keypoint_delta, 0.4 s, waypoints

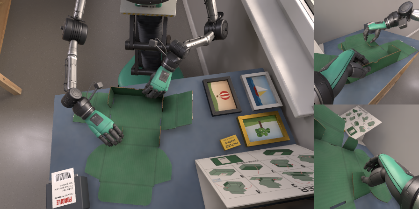R -161 765 201, 33 91 -27, 70 -42 -57, 23, tips 15 28 125, 21 66 125, 4 67 125, -12 67 122, -28 69 109. L -49 748 393, -53 85 -1, 18 12 98, 0, tips 18 -45 122, 21 -57 126, 3 -55 124, -12 -53 121, -28 -52 109. Base. Camera 1626, 0 92 40, 100 0 0

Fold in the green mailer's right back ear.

R500503499497503502503499497t501500500i500499499m500500500r500501500l500500500 L498511499503502504503503504t504462475i498525488m502512494r500504498l501500499 B500500500
